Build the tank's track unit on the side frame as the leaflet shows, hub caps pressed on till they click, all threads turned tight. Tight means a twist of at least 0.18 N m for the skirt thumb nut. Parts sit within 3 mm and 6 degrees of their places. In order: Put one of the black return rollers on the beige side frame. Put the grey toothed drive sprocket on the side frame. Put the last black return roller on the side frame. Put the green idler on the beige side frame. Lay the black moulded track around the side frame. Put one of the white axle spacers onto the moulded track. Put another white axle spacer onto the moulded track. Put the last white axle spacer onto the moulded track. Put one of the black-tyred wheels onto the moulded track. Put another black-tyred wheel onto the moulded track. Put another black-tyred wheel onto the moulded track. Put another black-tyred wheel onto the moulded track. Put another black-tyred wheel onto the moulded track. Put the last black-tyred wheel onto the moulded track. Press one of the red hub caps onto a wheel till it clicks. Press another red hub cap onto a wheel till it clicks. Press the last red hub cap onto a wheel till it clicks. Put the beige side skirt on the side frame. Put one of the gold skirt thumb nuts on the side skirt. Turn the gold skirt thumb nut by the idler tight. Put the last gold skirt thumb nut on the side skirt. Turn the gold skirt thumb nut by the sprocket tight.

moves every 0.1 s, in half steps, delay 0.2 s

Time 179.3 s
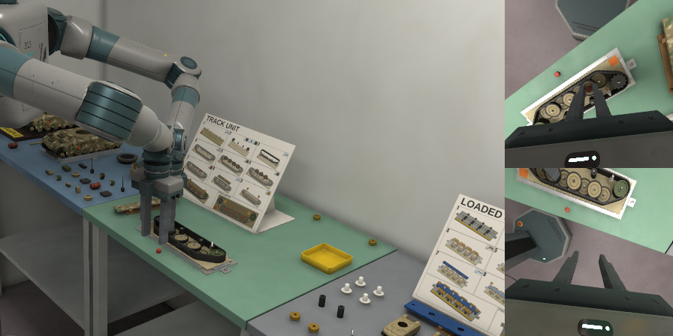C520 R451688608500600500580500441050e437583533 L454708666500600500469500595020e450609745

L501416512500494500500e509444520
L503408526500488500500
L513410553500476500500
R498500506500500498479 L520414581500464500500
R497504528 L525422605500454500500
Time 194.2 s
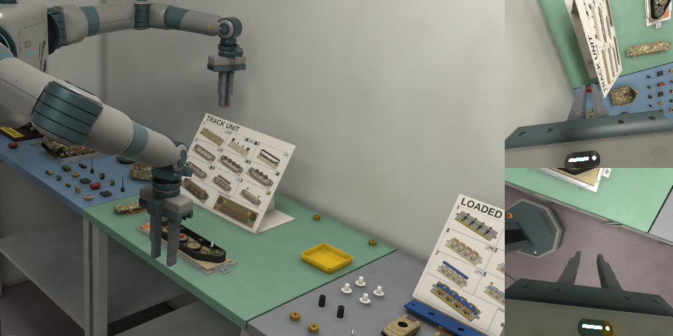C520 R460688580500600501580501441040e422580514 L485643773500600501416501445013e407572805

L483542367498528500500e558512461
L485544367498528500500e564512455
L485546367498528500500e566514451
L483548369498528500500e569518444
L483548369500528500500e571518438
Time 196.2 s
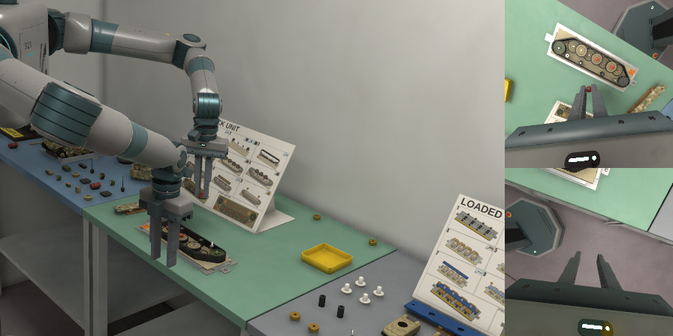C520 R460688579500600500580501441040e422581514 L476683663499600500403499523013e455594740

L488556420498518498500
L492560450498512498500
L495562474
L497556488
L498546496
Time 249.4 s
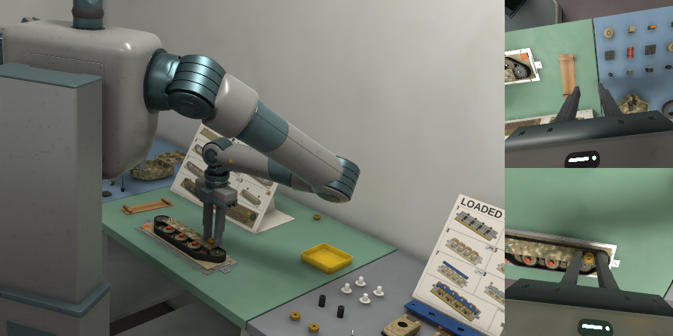C520 R487706644500600500583500445033e560632601 L418688733500600500430500572044e346582707

R498498498500352500500e512452537
R498498498500352500500
R498498498500352500500
R500498498500352500500e506452536
R500498498500352500500
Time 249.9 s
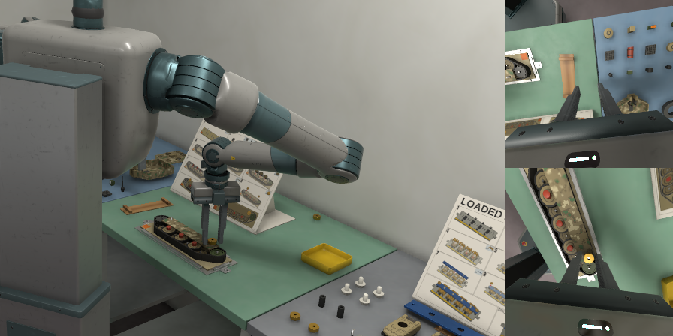C520 R487706644500600500588500547033e562623608 L418688733500600500430500572044e346582707

R500498498500352500500
R498498498500352500500e500452540
R498498498500352500500
R498498498500352500500
R498498498500354500500e492448544
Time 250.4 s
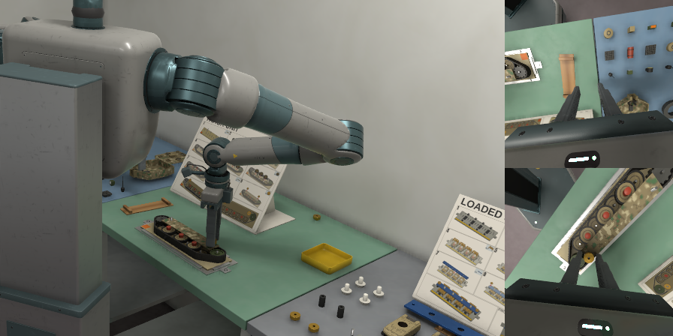C520 R487706644500600501501499600033e563613616 L418688733500600500430500572044e346582707

R500498498500354500500
R500498498500352498500
R500498498500352498500e484444549
R500498498500352498500
R500496498500360500500
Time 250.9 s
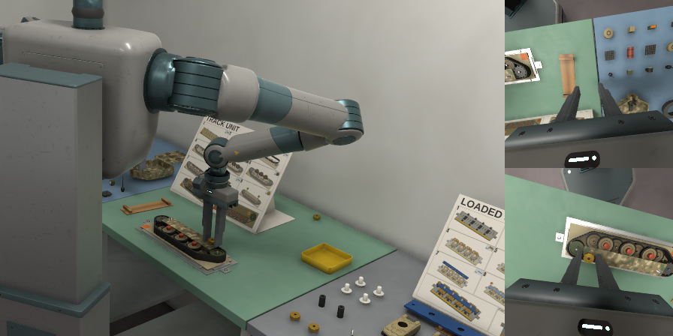C520 R487706644500600501413500549033e561602624 L418688733500600500430500572044e346582707

R500498498500400500500
R500498498500446500467
hold
hold
hold
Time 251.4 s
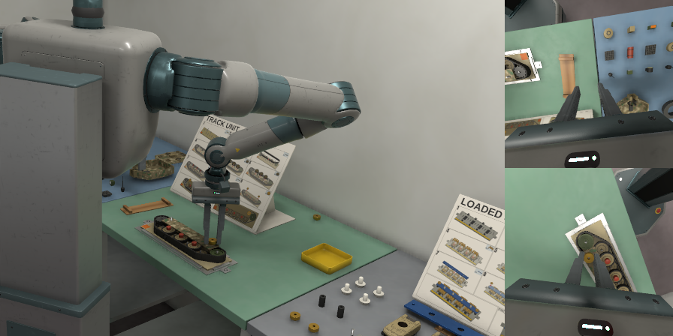C520 R487706644499600501401500486023e559595630 L418688733500600500430500572044e346582707

R500498498500508498500
R498498498498548500500e503516490
R498498498498592500500
R498498498498626500500e512546465
R500498498500642500500
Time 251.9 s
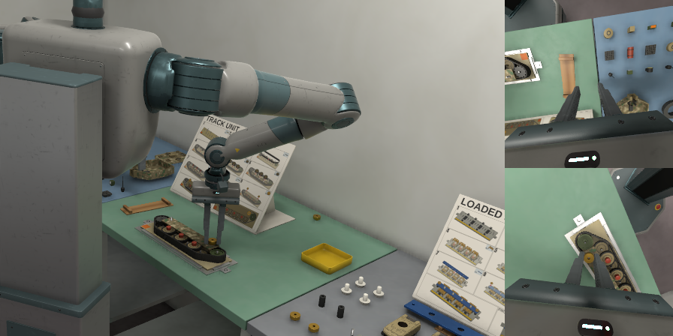C520 R487706644500600500400500508023e560598628 L418688733500600500430500572044e346582707

R500498498500646500500
R500498498500648500500e510548459
R500498498500648500500
R500498498500648500500
R500498498500648500500
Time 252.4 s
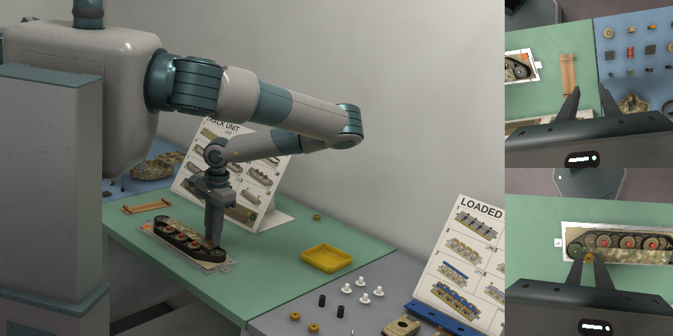C520 R487706644500600500457500590023e563608619 L418687733500600500430500572044e346582707

R500498498500648500500e500544466
R500498498500648500500
R500498498500648500500
R500498498500648500500e498542466
R500498498500648500500
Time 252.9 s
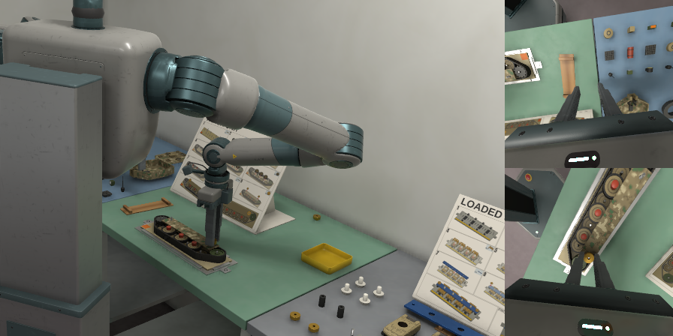C520 R487706644500600500558500581023e563619611 L418688733500600500430500572044e346582707

R500496498500648500500
R500496498500648500500e492542468
R500496498500648500500
R500496500500648500500
R500496500500648500500e486542469
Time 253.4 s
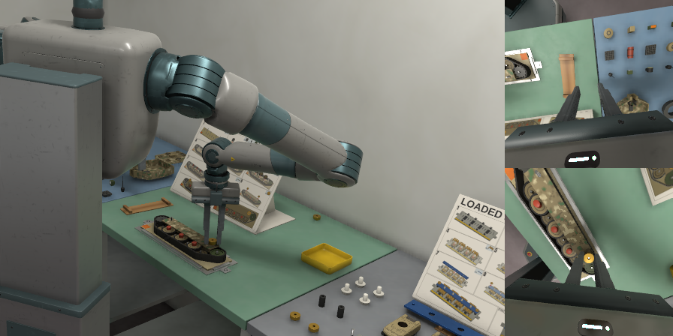C520 R487706644500600500599500488023e561628604 L418688733500600500430500572044e346582707

R500496500500648500500
R500496500500648500500
R500496500500640500500e483540471
R500496500500602500500
hold
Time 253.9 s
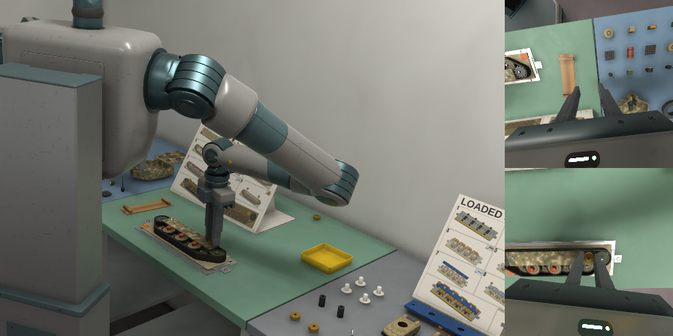C520 R487706644500600500538500407023e558638597 L418688733500600500430500572044e346582707

hold
hold
hold
hold
R500496500500452500510
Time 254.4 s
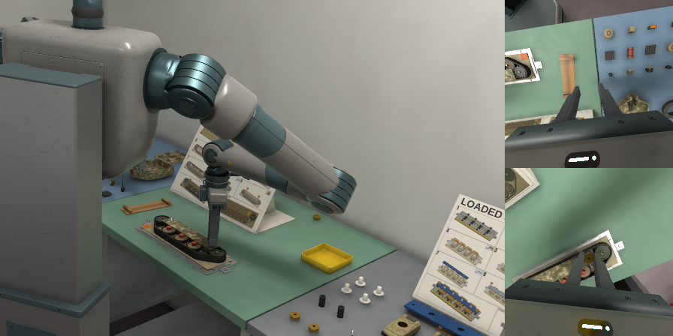C520 R487706644500600500514500401023e557639595 L418688733500600500430500572044e346582707

R500496500502404500500
R498496500502368500500e520454535
R498498496500356500500
R498498496500352500500
R498498496500352500500
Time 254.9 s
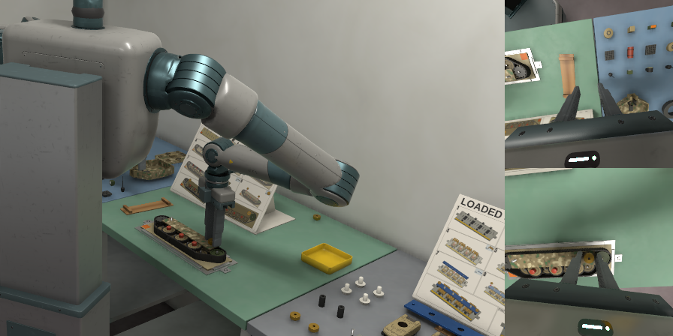C520 R487705644500600500570500428033e559634600 L418688733500600500430500572044e346582707

R498498496500352500500e514452537
R498498498500352500500
R500498498500352500500
R500498498500352500500e508454536
R500498498500352500500
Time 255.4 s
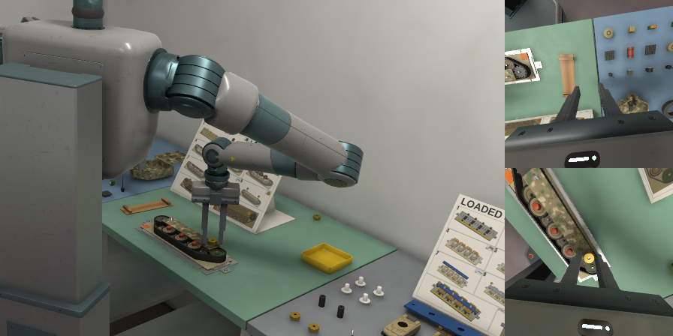C520 R487706644500600500596500527033e562624607 L418688733500600500430500572044e346582707

R498498498500352500500
R498498498500352500500e502450540
R498498498500352500500
R498498498500352500500
R498498498500352500500e496450542
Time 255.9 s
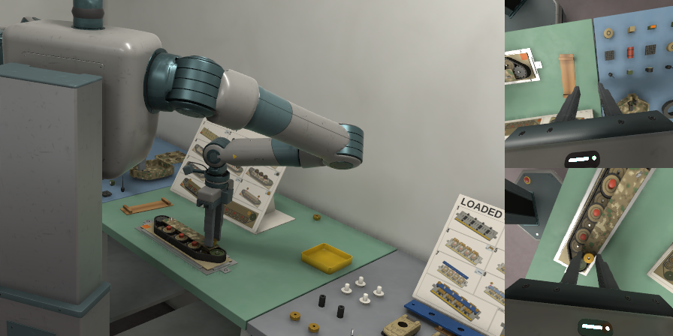C520 R487706644500600500522500597033e563615614 L418687733500600500430500572044e346582707

R500498498500352500500
R500498500500352500500
R500498498500352498500e488446547
R498498498500352498500
R498498498500352498500
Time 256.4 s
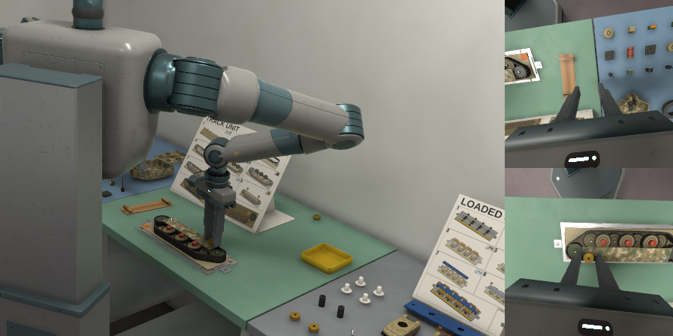C520 R487706644500600500425499566033e562605622 L418688733500600500430500572044e346582707

R500498498500360500500e478442549
R500498498500400500500
R500496498500446500467
hold
hold
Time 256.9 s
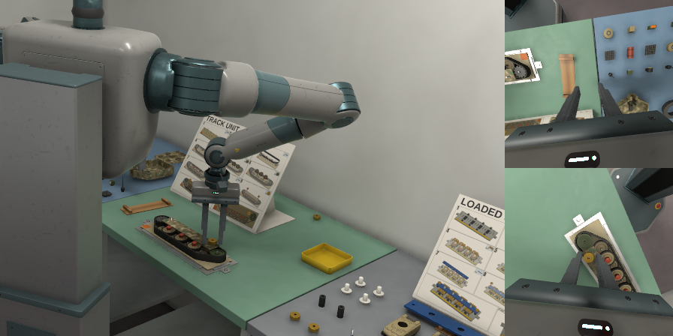C520 R487706644500600501401500488024e559595630 L418688734500600500430500572044e346582707

hold
R500498498500508500500e502508494
R498498498500544500500e514540467
R500498498498588500500
R500498498498620500500
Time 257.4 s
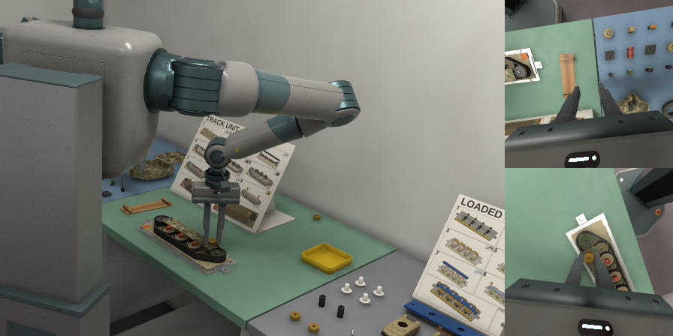C520 R487706644500600501400500492023e560596629 L418688733500600500430500572044e346582707

R500498498498634500500
R498498498500638500500
R498498498500638500500e506548462
R498498498500638500500
R498498498500638500500
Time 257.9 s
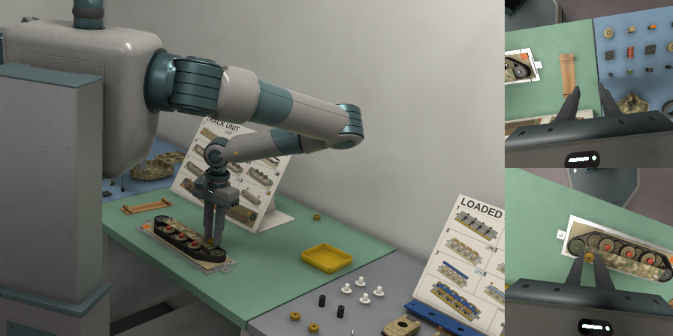C520 R487706644500600500434500575023e563609619 L418688733500600500430500572044e346582707

R498498498500638500500e500542468
R498498498500638500500
R498498500500638500500
R498498500500640500500
R498498500500640500500e497540470
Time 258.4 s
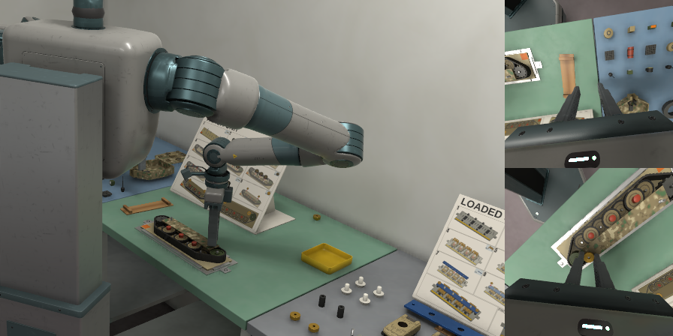C520 R487706644500600500527500596023e563618611 L418688733500600500430500572044e346582707

R498498500500640500500
R498498500500638500500
R498498500500638500500e493538470
R500498500502638500500
R500498500502640500500
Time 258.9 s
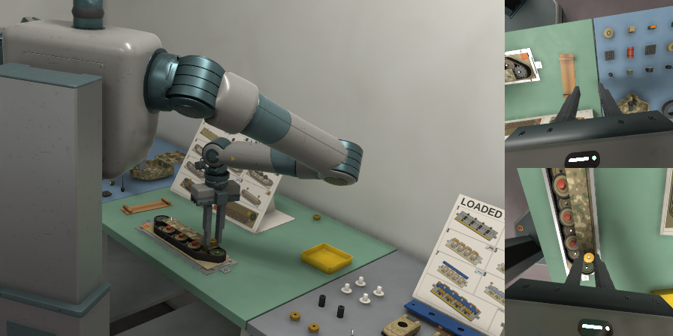C520 R487706644500600499596500529023e561627605 L418688733500600500430500572044e346582707

R500496500502640500500e487540471
R500496500502632500500
R500498498500596500500
R500498498500554500500
hold
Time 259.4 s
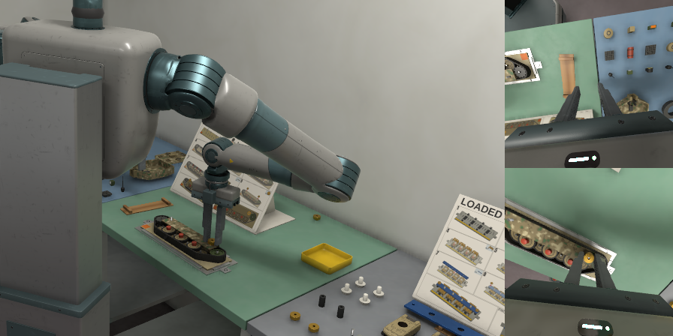C520 R487705644500600500581500441026e559635599 L418688733500600500430500572044e346582707

hold
hold
hold
R500498498500530500500
R500498498500554500500
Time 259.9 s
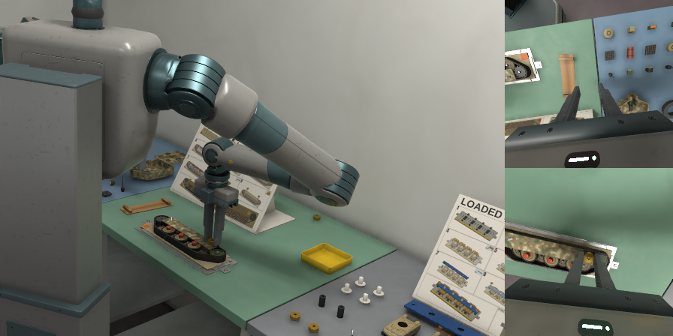C520 R487705644500600500575500434025e559636598 L418688733500600500430500572044e346582707

R500498496500552500500
hold
hold
hold
R500500498
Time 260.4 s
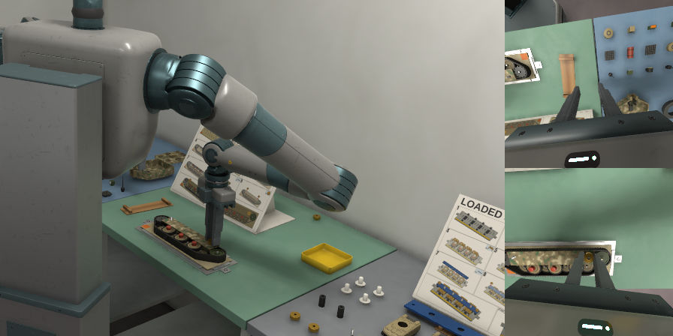C520 R487705644500600501555501417023e558638596 L418688733500600500430500572044e346582707

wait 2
R500500498500458498510e507482518
R500500498500414498500
R500498500500380500500
R498496498500368500500
R498496498500366500500e516456533
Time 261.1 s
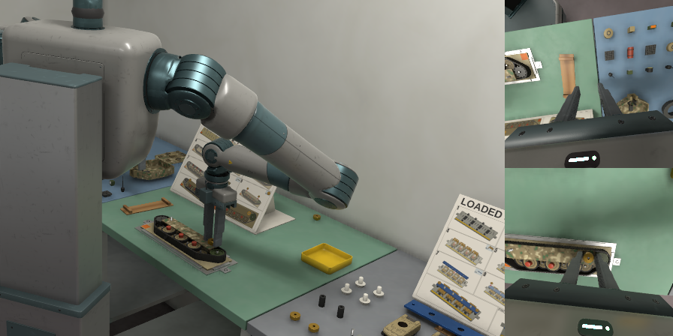C520 R487706644500600500576500436033e559635599 L418688733500600500430500572044e346582707

R498498498500366500500
R500498498500366500500
R500498498500372500500
R500498498500408500500
R498498498500450500467
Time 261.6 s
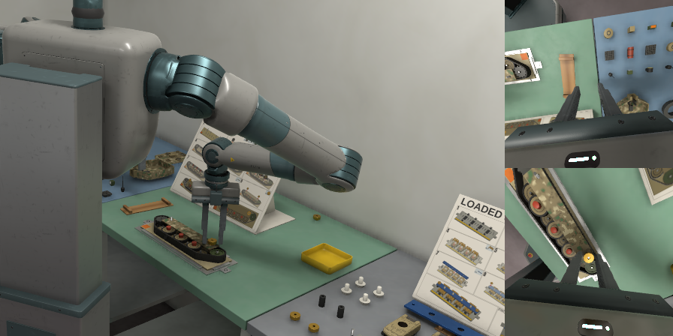C520 R487706644500600500596500526033e562626605 L418688733500600500430500572044e346582707

R498498498
hold
R500498498500498500500
R500498498500506500500e500494506
R500498498500538500500
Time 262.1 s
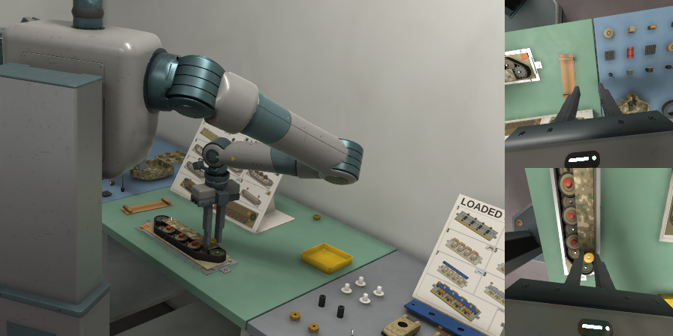C520 R487706644500600500584500554023e562625606 L418688733500600500430500572044e346582707

R500498498500576500500
R500498500500606500500
R500498500500618500500
R500498500500622500500e489534477
R500498500500616500500
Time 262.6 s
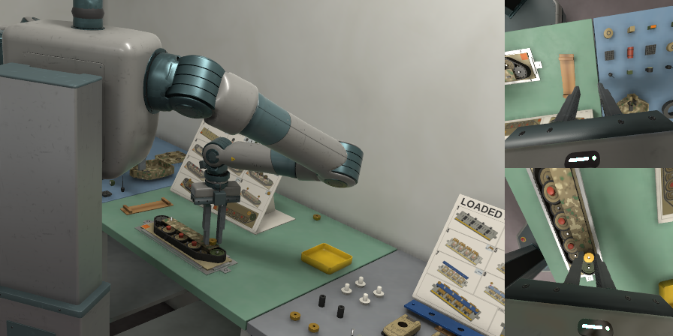C520 R487705644500600500599500517026e561629603 L418688733500600500430500572044e346582707

R500500498500584500500
R500500498
hold
hold
hold
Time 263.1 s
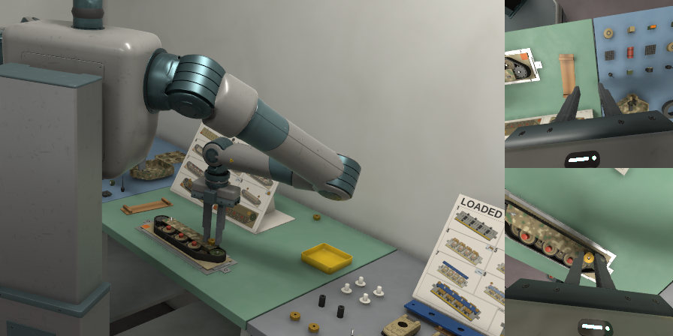C520 R487705644499600500590501457025e560633600 L418688733500600500430500572044e346582707

hold
R500500498500530500500
R500500498500556500500
R500500498500554500500
hold
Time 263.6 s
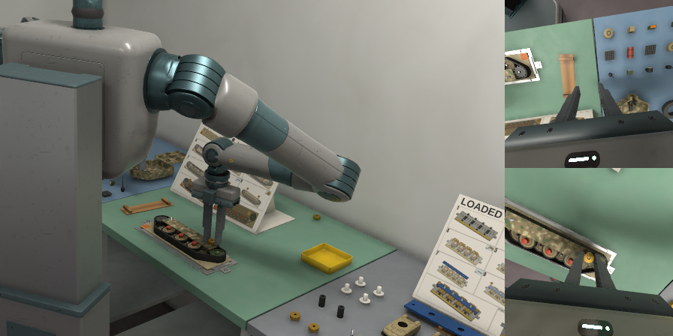C520 R487705644499600500583501445025e559634599 L418688733500600500430500572044e346582707

hold
hold
hold
R500500498500500498510
R500500498500500498507
hold
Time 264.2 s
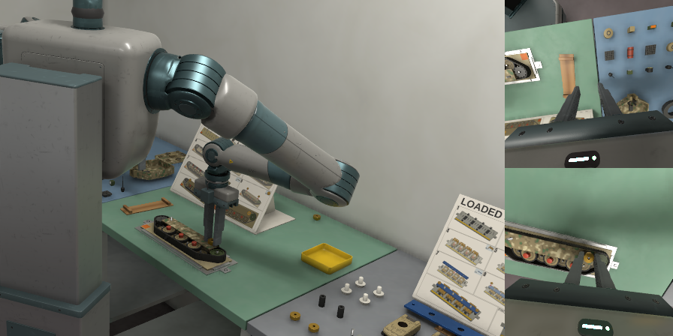C520 R487705644499600500575501434025e559636598 L418688733500600500430500572044e346582707

hold
R498492498
R500468500
R504442502500494500510
R521426511500478502500e525450517
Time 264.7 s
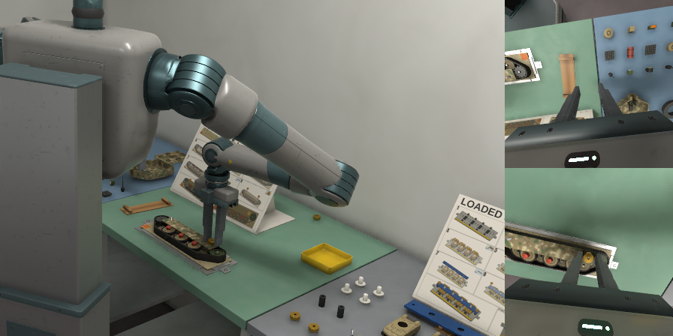C520 R487704644500600500575500434032e559636598 L418688733500600500430500572044e346582707

R539428520498460502500e533434516
R560450531496438502500e538426508
R576472540496422502500
R586490546496412500500
R590500548496408500500
